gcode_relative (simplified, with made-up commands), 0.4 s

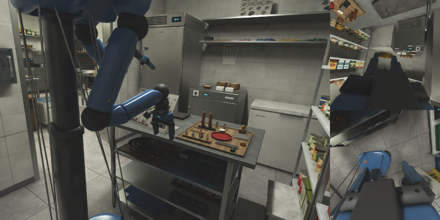R 269 -214 1015, 15 0 -99, 8 -100 1, 94. L 702 405 1310, 75 -27 -60, 35 94 1, 37. Base. Camera -348 -845 1383, 67 69 -26, 72 -69 5

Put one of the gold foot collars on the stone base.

T2 G91 G1 X0.0 Y0.0 Z0.0 A0.0 B0.0 C0.0 S0.4
M100 (base) 2.6 96.8 -3.1
